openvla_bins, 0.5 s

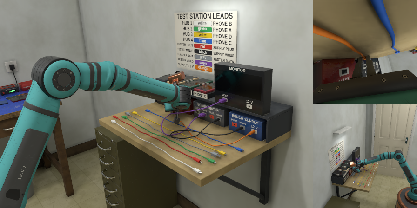R 86 31 1477, -9 27 96, -99 12 -12, 10. Camera 535, -7 -94 -33

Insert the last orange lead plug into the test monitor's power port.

108 99 97 132 165 140 0
